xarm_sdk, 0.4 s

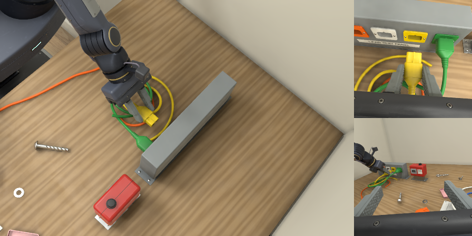R 258 -331 1005, 84 54 -7, 54 -84 -7, 110. L 539 96 880, 63 0 -78, 1 -100 0, 31. Camera 772 -240 1841, -15 36 -92, 75 65 13
right.set_servo_cartesian([258.4, -330.7, 1004.7, -136.9, -84.4, -10.3])
right.set_gripper_position(850)
left.set_servo_cartesian([538.9, 95.5, 880.1, 179.7, -38.9, 0.5])
left.set_gripper_position(238)

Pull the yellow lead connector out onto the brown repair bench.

right.set_servo_cartesian([258.2, -330.7, 1004.7, -137.5, -84.5, -9.8])
left.set_servo_cartesian([535.1, 93.9, 859.2, 180.4, -33.3, -2.9])
left.set_gripper_position(0)
